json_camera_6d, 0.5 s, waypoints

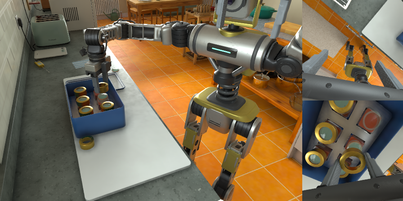R -208 -60 948, 1 84 54, 40 -50 77, 52. L 207 -161 491, 1 84 55, -74 -36 56, 110. Base. Camera 615, -1 -84 -54
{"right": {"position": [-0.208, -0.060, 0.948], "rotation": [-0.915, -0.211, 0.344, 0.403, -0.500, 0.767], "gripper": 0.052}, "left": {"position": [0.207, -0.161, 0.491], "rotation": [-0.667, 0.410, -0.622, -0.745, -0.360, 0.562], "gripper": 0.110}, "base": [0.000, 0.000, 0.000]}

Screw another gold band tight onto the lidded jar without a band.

{"right": {"position": [-0.212, -0.052, 0.964], "rotation": [-0.936, -0.185, 0.299, 0.352, -0.518, 0.780], "gripper": 0.043}, "left": {"position": [0.207, -0.160, 0.491], "rotation": [-0.667, 0.410, -0.622, -0.745, -0.360, 0.562], "gripper": 0.110}, "base": [0.000, 0.000, 0.000]}
